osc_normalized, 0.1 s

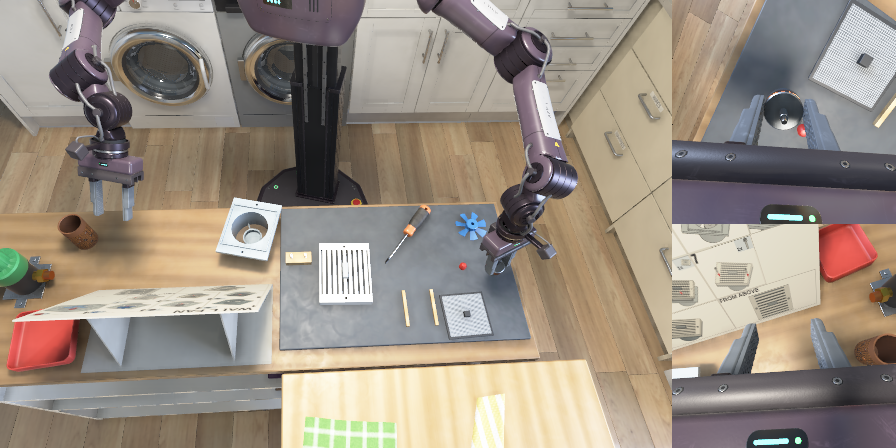R 585 -280 227, 65 2 -76, 3 -100 0, 53. L 456 570 96, 18 14 -97, 63 -77 0, 39. Base. Camera 937 237 1000, -48 -6 -87, -20 98 4

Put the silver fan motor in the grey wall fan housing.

[0.000, -0.002, 0.000, 0.000, 0.000, 0.000, 0.04, 0.004, -0.138, 0.045, 0.003, -0.001, -0.090, 1.00, 0.000, 0.000, 0.000]
